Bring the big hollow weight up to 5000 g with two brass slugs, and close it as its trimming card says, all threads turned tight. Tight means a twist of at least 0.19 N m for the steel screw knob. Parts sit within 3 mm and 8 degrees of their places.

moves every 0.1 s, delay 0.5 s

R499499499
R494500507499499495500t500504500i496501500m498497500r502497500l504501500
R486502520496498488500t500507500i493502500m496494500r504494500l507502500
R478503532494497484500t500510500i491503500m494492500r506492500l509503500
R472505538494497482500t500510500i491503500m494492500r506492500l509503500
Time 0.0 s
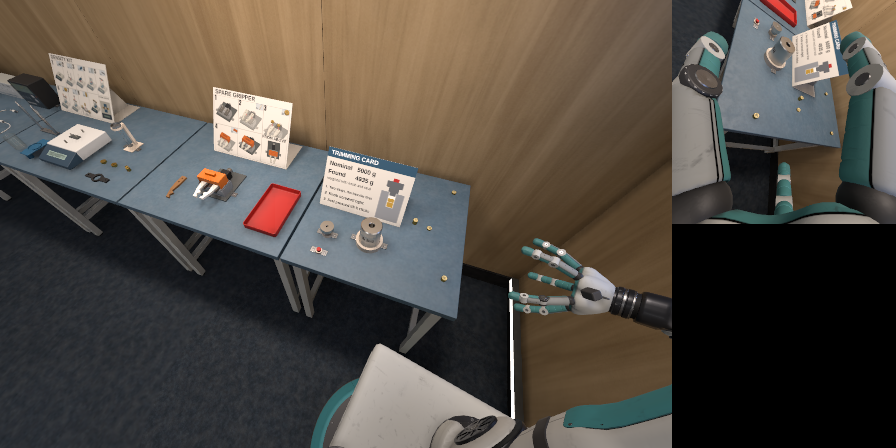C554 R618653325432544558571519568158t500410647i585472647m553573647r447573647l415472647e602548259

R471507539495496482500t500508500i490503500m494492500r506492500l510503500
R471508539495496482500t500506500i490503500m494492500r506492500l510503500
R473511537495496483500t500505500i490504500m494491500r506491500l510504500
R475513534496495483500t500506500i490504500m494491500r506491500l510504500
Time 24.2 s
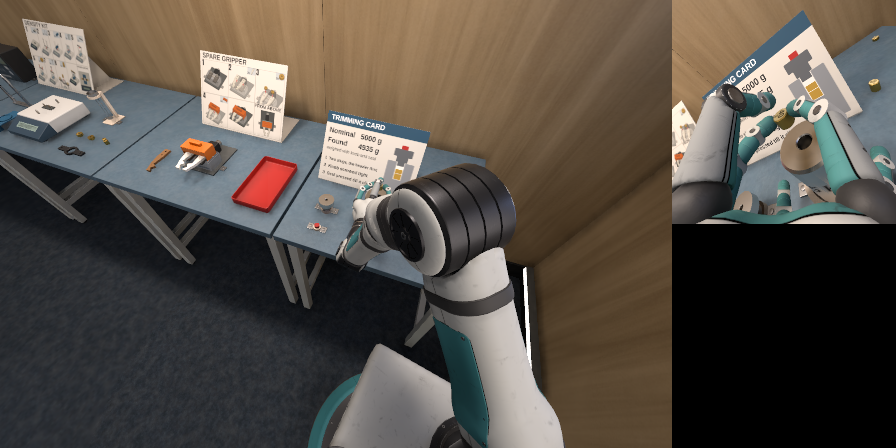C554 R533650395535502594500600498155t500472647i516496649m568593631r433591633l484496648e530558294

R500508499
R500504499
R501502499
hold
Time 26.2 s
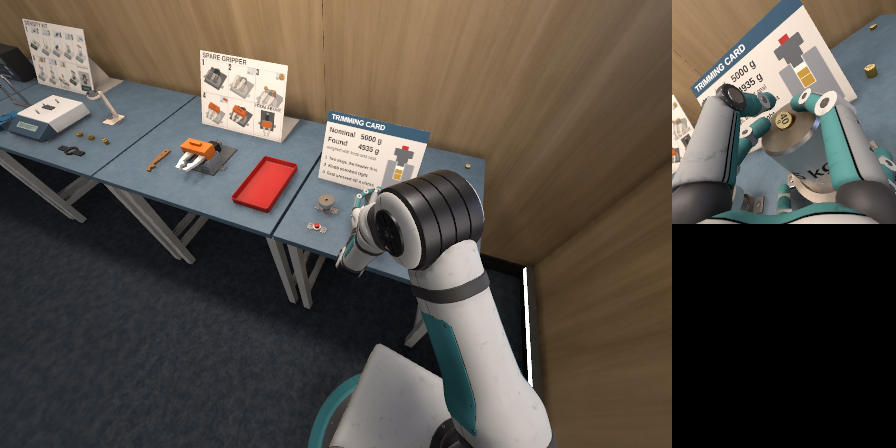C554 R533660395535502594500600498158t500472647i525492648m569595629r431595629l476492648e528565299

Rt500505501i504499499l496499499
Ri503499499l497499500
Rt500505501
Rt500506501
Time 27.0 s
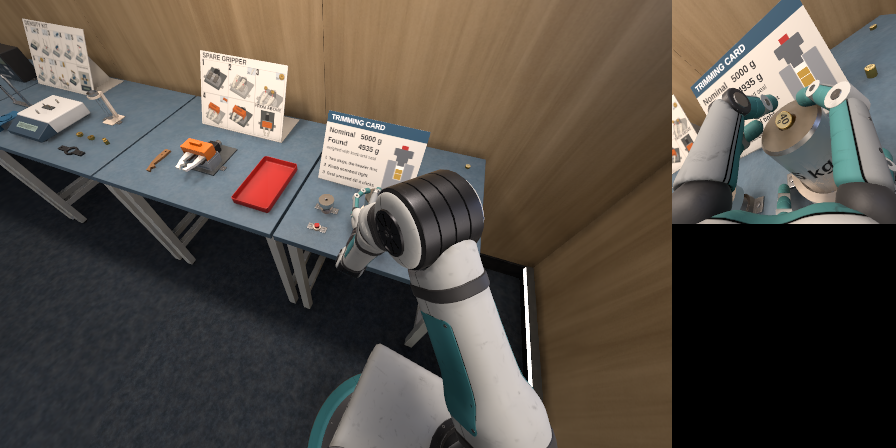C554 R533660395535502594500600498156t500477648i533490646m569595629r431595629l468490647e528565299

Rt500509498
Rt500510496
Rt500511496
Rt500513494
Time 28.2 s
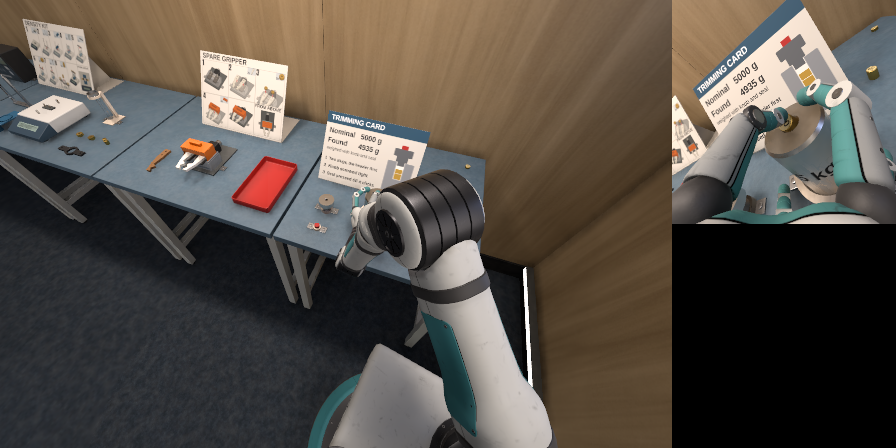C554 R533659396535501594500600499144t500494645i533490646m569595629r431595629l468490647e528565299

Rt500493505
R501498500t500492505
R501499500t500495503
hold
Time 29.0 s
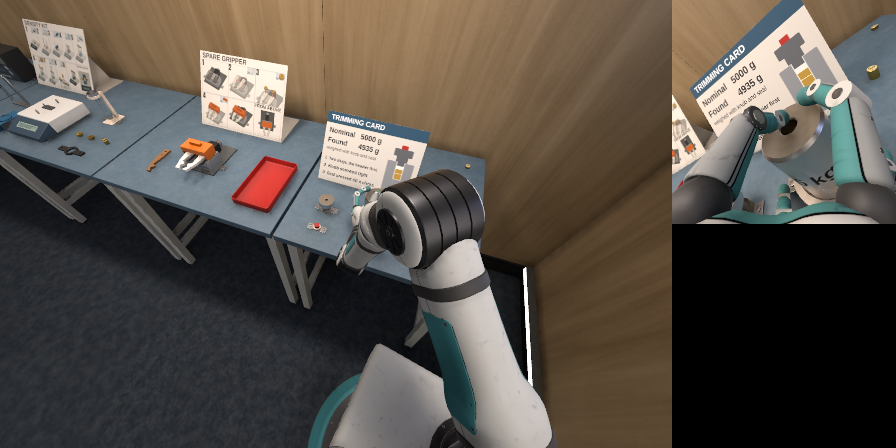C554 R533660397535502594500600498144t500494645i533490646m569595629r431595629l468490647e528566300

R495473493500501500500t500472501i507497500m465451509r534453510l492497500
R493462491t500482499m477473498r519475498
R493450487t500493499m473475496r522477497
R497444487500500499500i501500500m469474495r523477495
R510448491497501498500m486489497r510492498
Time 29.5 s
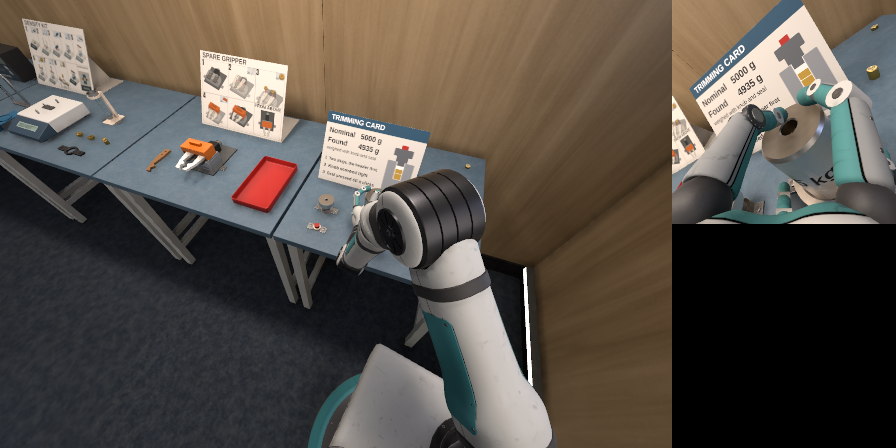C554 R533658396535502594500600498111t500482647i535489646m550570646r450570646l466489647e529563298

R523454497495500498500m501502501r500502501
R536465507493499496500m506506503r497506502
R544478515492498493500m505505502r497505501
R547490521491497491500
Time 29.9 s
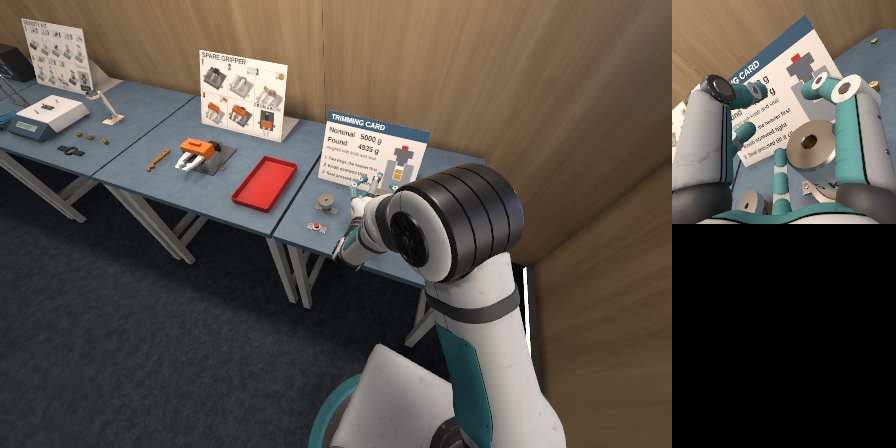C554 R531641392536502593500600498071t500458647i540486646m527535646r473535646l459487647e532550285

R548499522491496491500
R549504521491495490500
R550507518490494489500
R550509513489494488500
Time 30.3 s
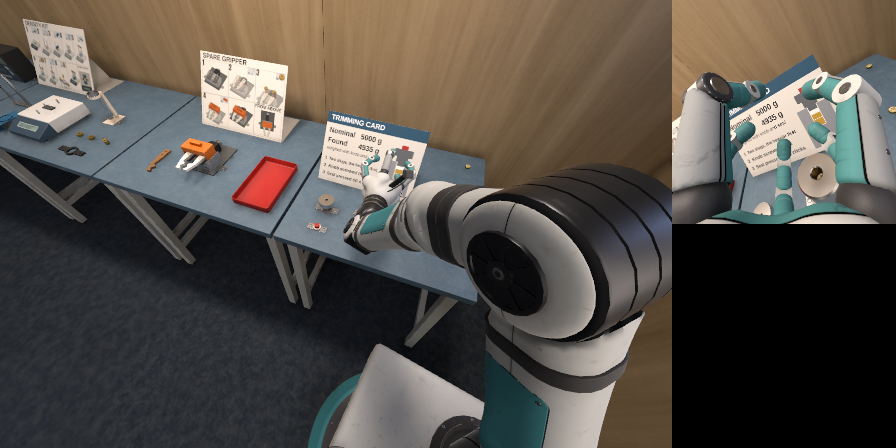C554 R543624394535508593506599489067t500457646i541487647m524533646r476533646l459487647e544540273

R551511509488495488500
R552512504488495488500
R552513500487495488500
R551514496487496489500
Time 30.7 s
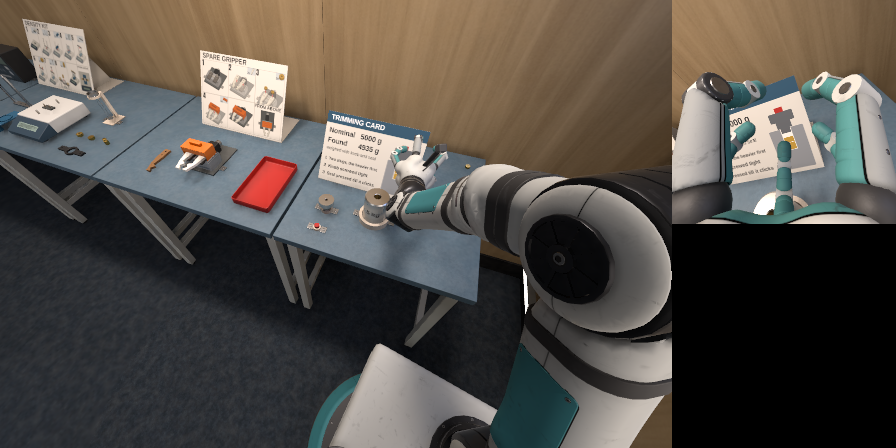C554 R564624404531517594523594476069t500457646i541487647m525534646r475535646l459487647e553540275

R550515492487497490500
R550514489486498490500
R549514486486499491500
R548514483487501494500
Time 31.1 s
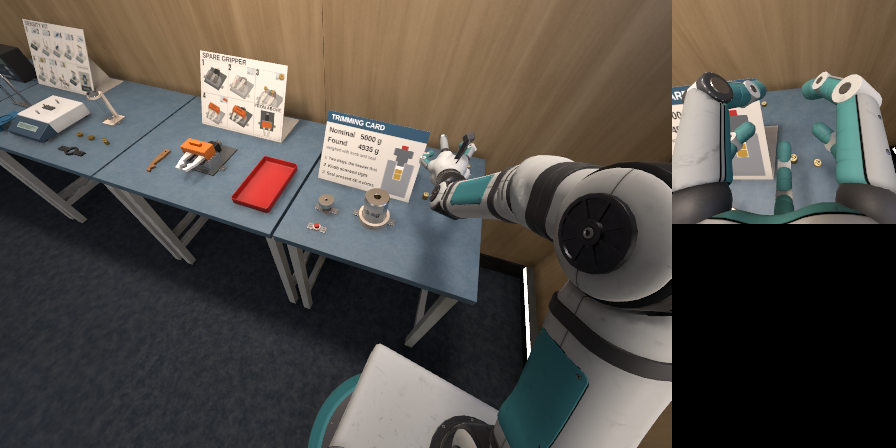C554 R586630407527529592542582462069t500457646i541487647m525534646r475535646l459487647e562542277

R548514481488503497500
R547513479489505499500
R546513476489506500500
R544513474489506501500
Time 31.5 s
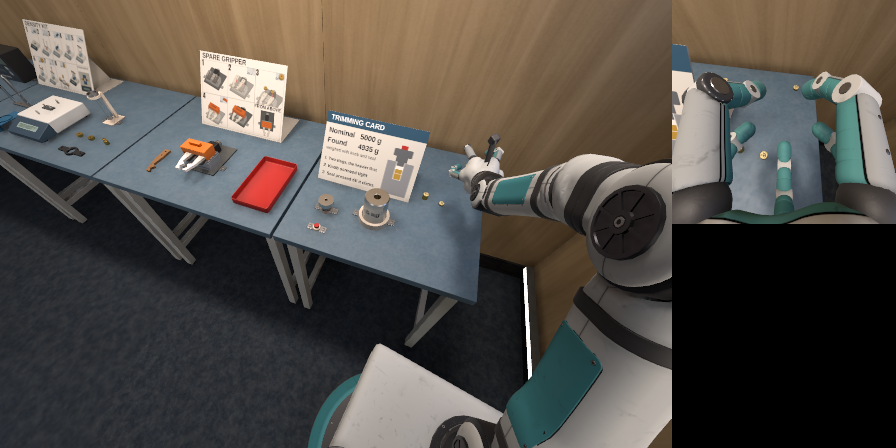C554 R609638404529543586556565449069t500457646i541487647m525534646r475535646l459487647e570543278

R542513472489505501500
R534511475490504502500
R527508479492503502500
R524507480493503501500
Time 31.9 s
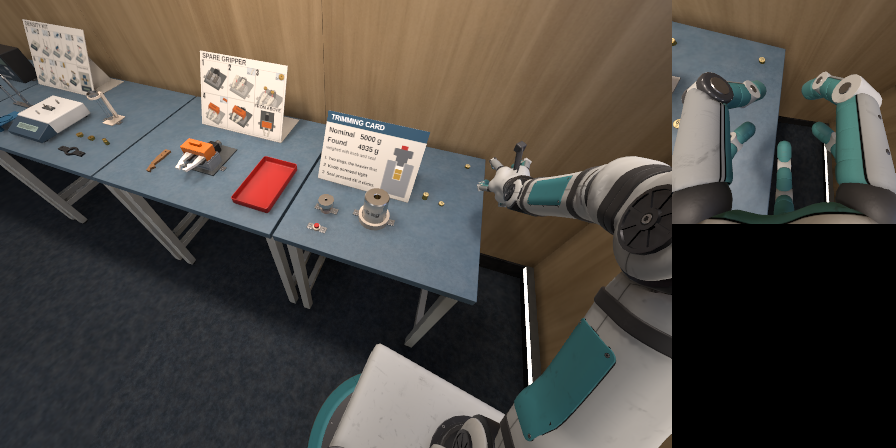C554 R630645396535556575556551435069t500457646i541487647m525534646r475535646l459487647e576544277

R525508477492503502500
R531510470489503503500
R533511465488503504500
R529510466489503504500
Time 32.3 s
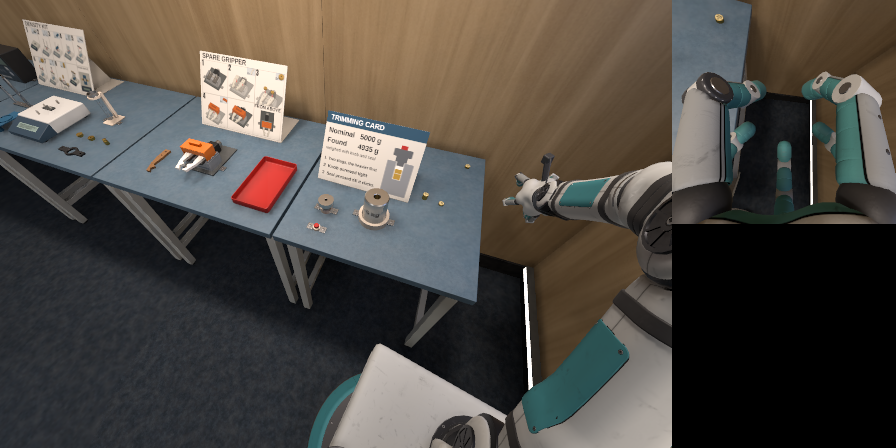C554 R646651385538568563550542424069t500457646i541487647m525534646r475535646l459487647e581545277

R521507474488496499500
R510502487485478489500
R502500496483463482500
R499499499482457479500
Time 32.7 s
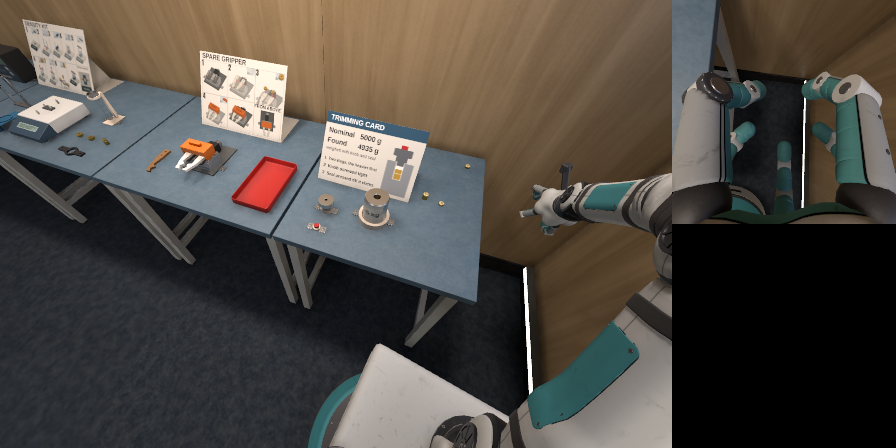C554 R658656374537578550546532417069t500457646i541487647m525534646r475535646l459487647e587547276

R499499499482457479500
R500499500482457479500
R500499499482457479500
R500499499482457479500
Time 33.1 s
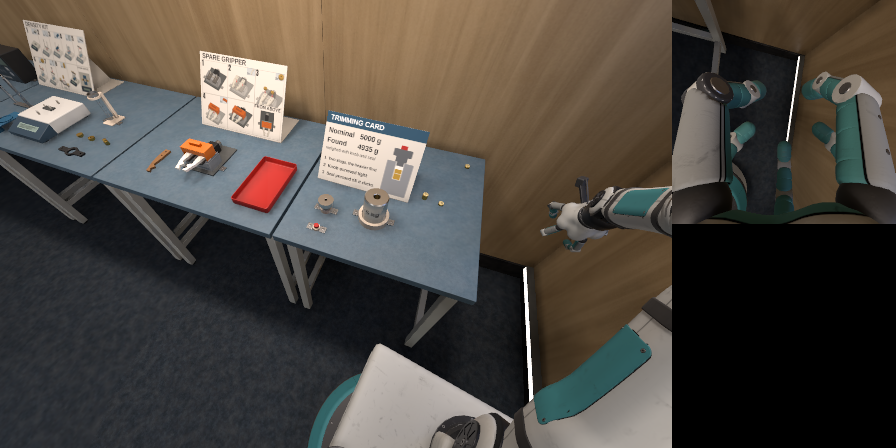C554 R665659365536584541565510424069t500457646i541487647m525534646r475535646l459487647e589548275

R500499499482457479500
R500499499482457479500
R500499499482457479500
R500499499482457479500
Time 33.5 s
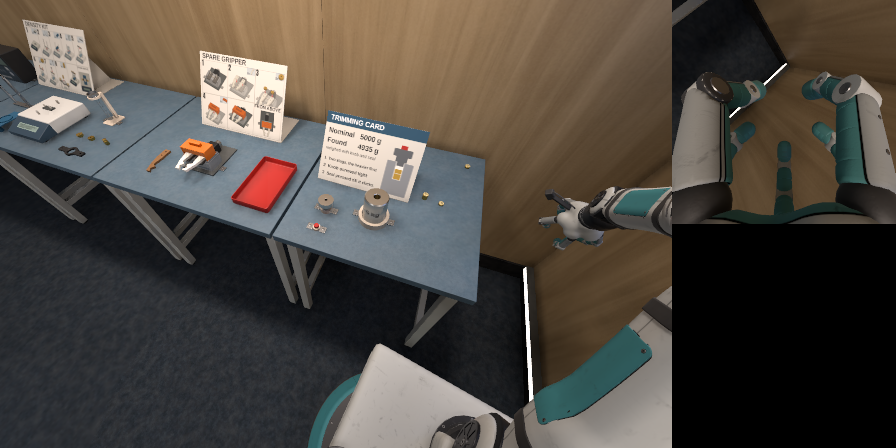C554 R665659365535584541594469484069t500457646i541487647m525534646r475535646l459487647e589548275

R500499499485464482500
R500499499492481490500
hold
hold
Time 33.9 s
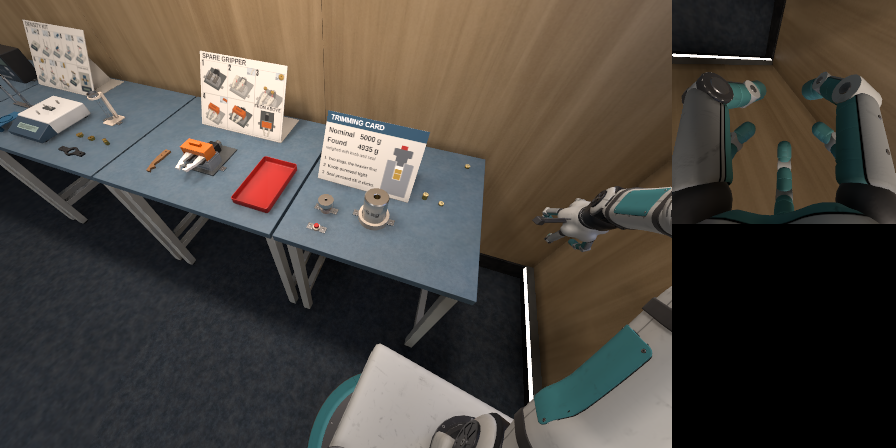C554 R665659365535584542566446552069t500457646i541487647m525534646r475535646l459487647e589548275

hold
B503504500
B509513500
B516523500
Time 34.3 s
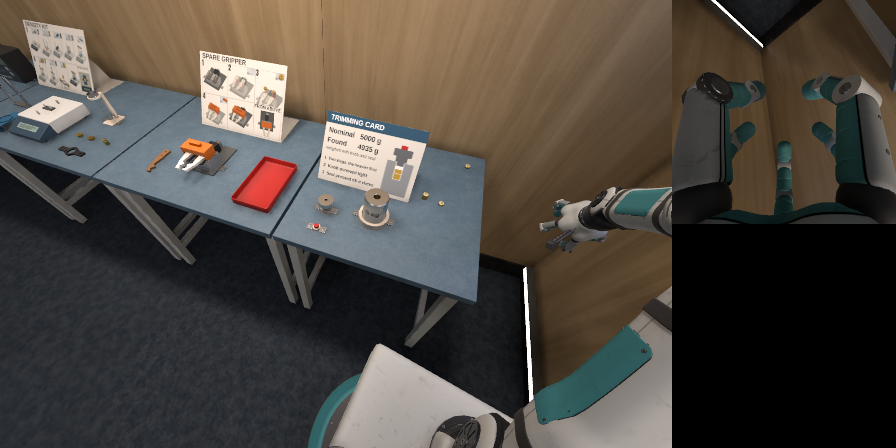C554 R666659365535584542526448582069t500457646i541487647m525534646r475535646l459487647e589548275

B522533500
B527541500
B531546500
B534550500
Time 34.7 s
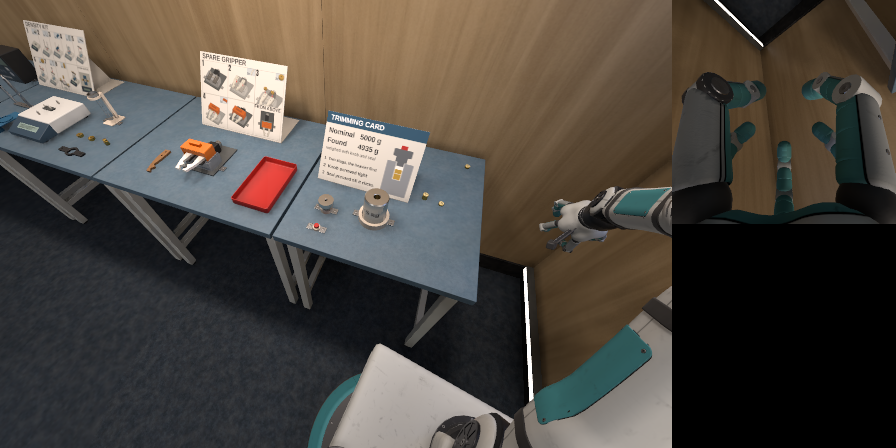C554 R665659365535584542527448581069t500457646i541487647m525534646r475535646l459487647e588548277

B535551500
B535550500
B532547500
B528542500
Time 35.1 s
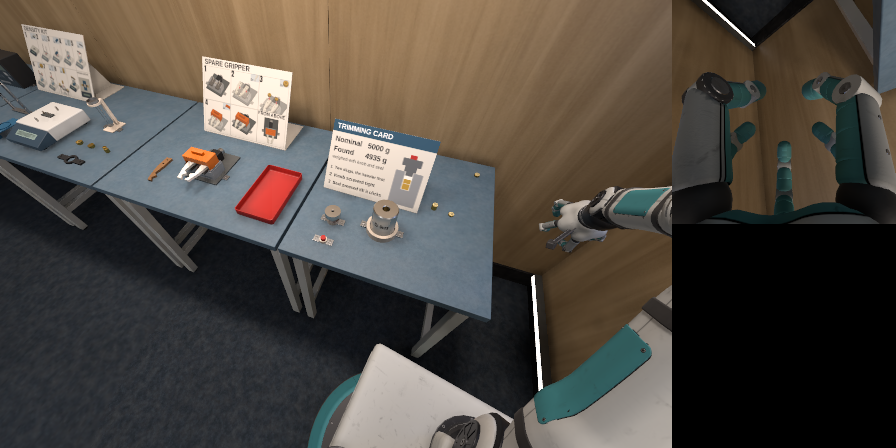C554 R665659365535584542527448581069t500457646i541487647m525534646r475535646l459487647e588548278

B523535500
B518526500
B511515500
B505507500
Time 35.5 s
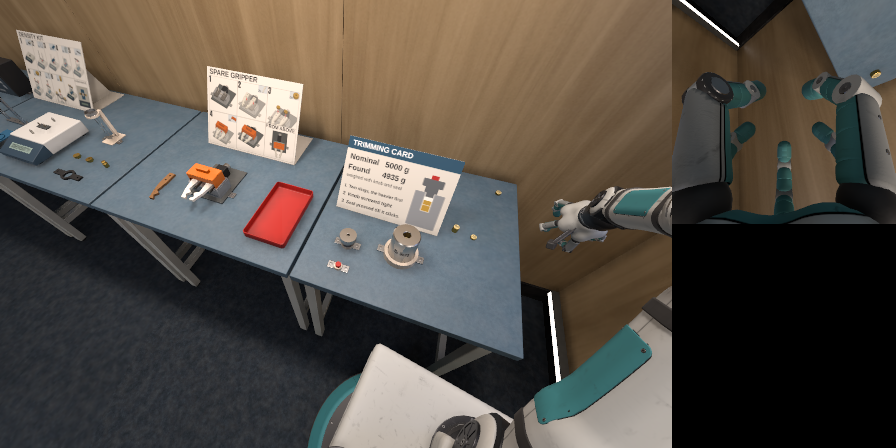C554 R666659365535584541527448581069t500457646i541487647m525534646r475535646l459487647e588548277

B507509500
B515519500
B524530500
B530538499
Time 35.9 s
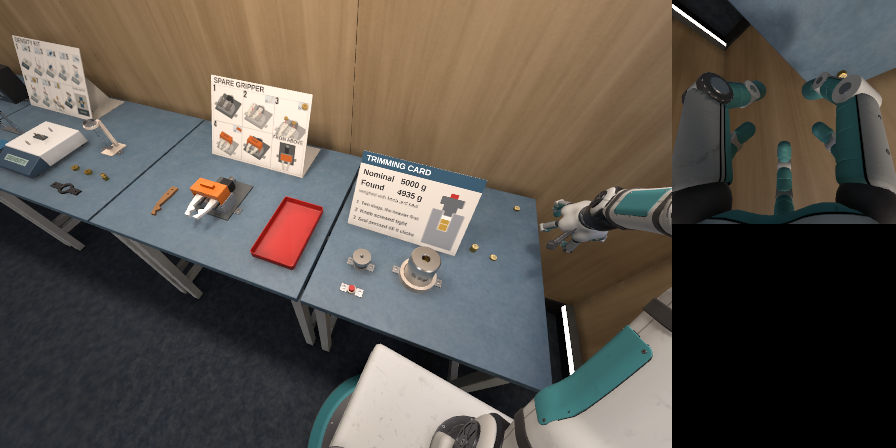C554 R666658364536584541527448581069t500457646i541487647m525534646r475535646l459487647e590547274

B532539499
B528535500
B521526500
B511513500
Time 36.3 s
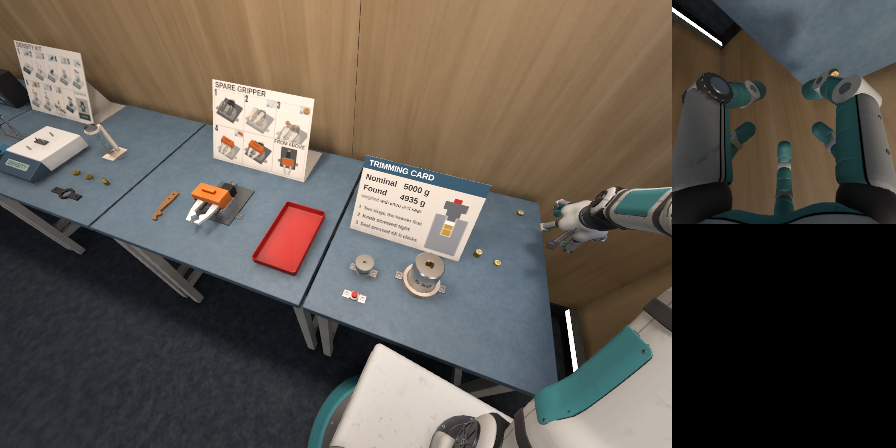C553 R665659366535584542527448581069t500457646i541487647m525534646r475535646l459487647e588548279

hold
hold
hold
hold
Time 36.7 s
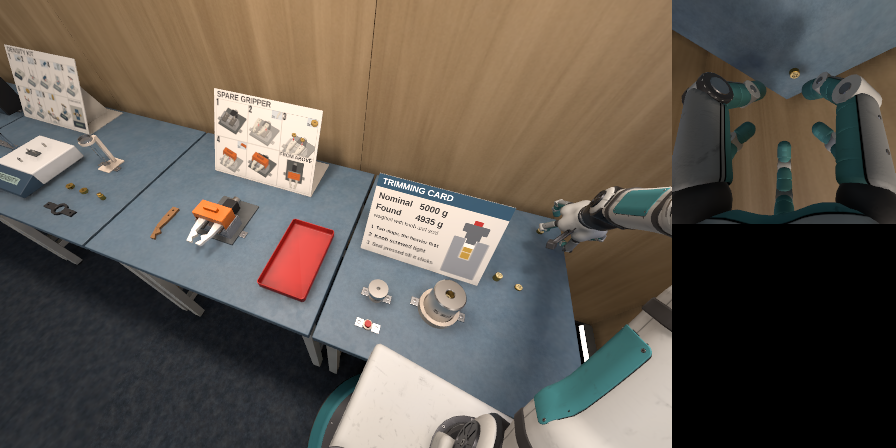C554 R666659364535584541527449582069t500457646i541487647m525534646r475535646l459487647e589547275

hold
hold
hold
R504505502496500503500
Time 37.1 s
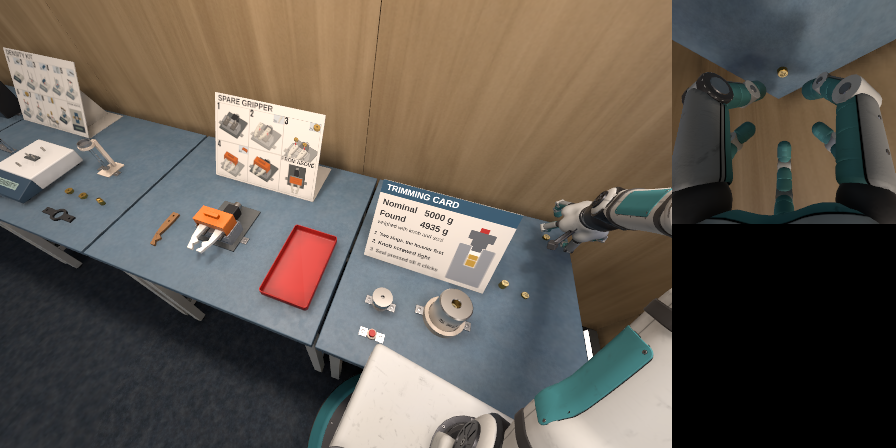C554 R666658365535584542527448581069t500457646i541487647m525534646r475535646l459487647e589548275

R508512507492499506500
R512517510489499509500
R513519511487499510500
R513522512487498511500
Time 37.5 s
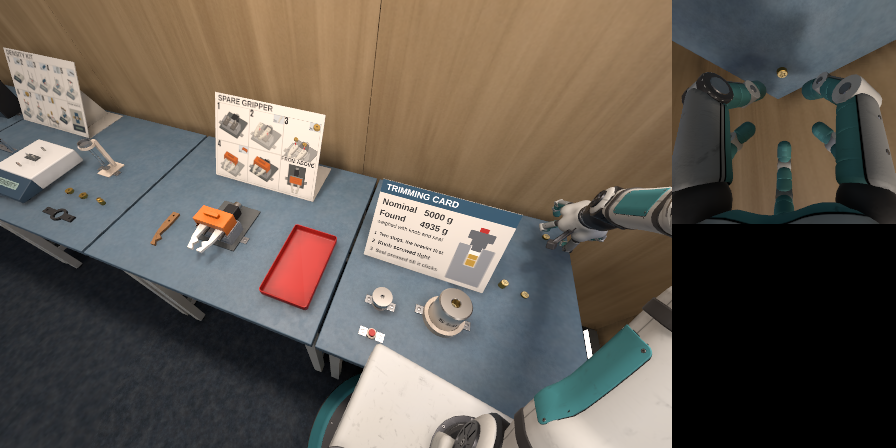C554 R665659365535584542527448581069t500457646i541487647m525534646r475535646l459487647e589548275

R513523513487498512500
R511522512487499511500
R508520510488499510500
R505517509490499508500
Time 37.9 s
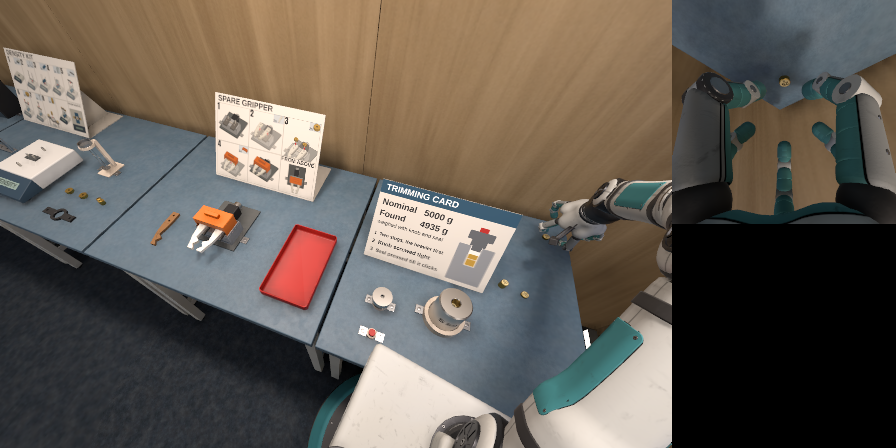C554 R669665368526592530531463588069t500457646i541487647m525534646r475535646l459487647e597558284

R504514508492499507500
R502508505
R500502501499500501500
hold
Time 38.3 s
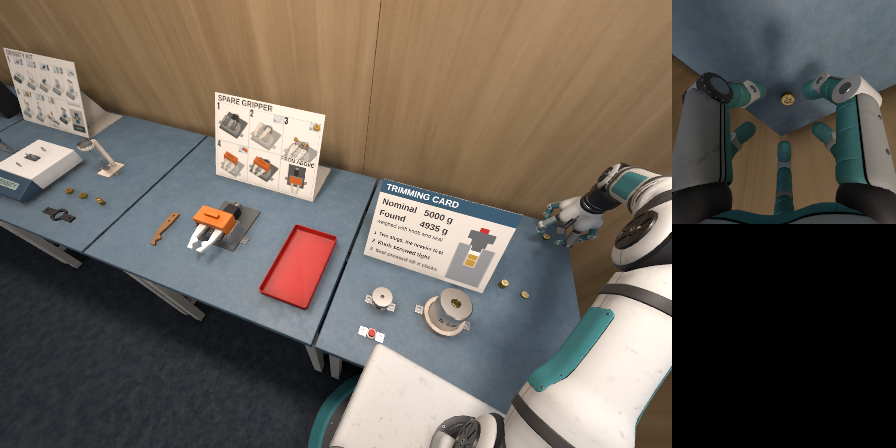C554 R674676373508599510533488594069t500457646i541487647m525534646r475535646l459487647e607580295

hold
R500505499t500501500i499500500m499499500r500499500l502501500
R499510499t500505500i496501500m497496500r502496500l505502500
R499511499t500508500i492503500m495494500r504494500l508503500
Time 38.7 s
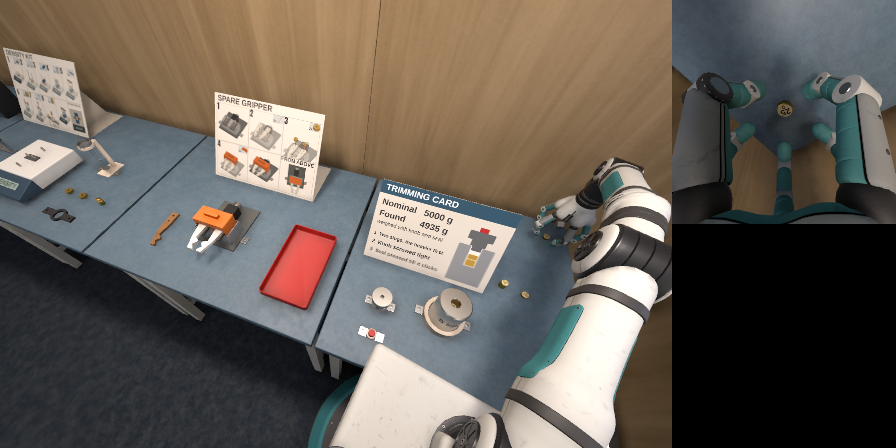C554 R675681376500600500532500595069t500457646i541487647m525534646r475535646l459487647e610594300

R499508499t500510500i490503500m494492500r506492500l510503500
R500505499t500510500i489504500m494491500r507491500l511503500
R500502499t500511500i489504500m493491500r507491500l511504500
Rt500511500i489504500m493490500r507491500l512504500
